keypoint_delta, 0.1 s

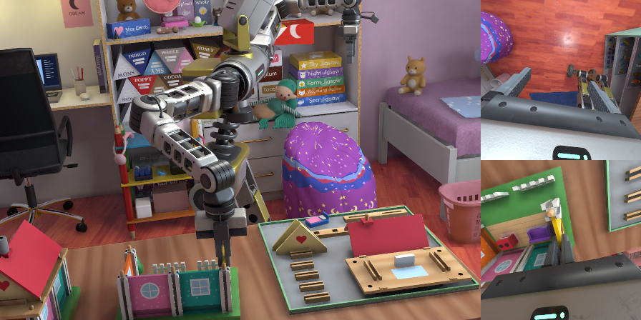R -79 693 1149, 0 100 0, 100 0 4, 5. L 383 457 2157, 0 100 0, -24 0 -97, 110. Base. Camera 1608, -2 36 93, 100 6 0

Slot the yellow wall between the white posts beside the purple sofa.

R500500500505500500495500500 L500500500 B500500500
